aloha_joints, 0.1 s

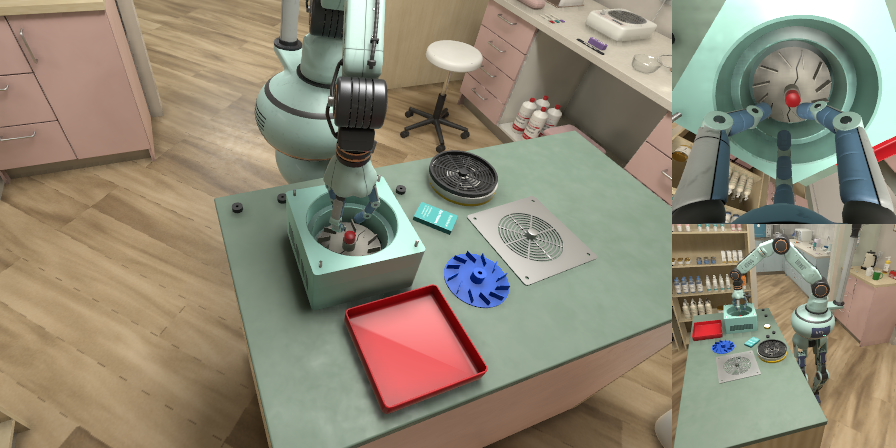R joints 107 40 91 6 51 -35, -167 -532 989, 1 0 -100, 25 -97 0, 35, tips 0 -26 147, 22 13 147, -22 13 147. Torso joints 318. Base. Camera -414 -1019 1560, 29 61 -74, 93 -35 7
[1.872, 0.706, 1.582, 0.098, 0.884, -0.617, 0.24, 0.000, -0.026, 0.147, 0.022, 0.013, 0.147, -0.022, 0.013, 0.147, 0.318, 0.000, 0.000, 0.000]

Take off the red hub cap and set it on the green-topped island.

[1.869, 0.731, 1.597, 0.098, 0.838, -0.616, 0.25, 0.000, -0.026, 0.147, 0.022, 0.013, 0.147, -0.022, 0.013, 0.147, 0.318, 0.000, 0.000, 0.001]
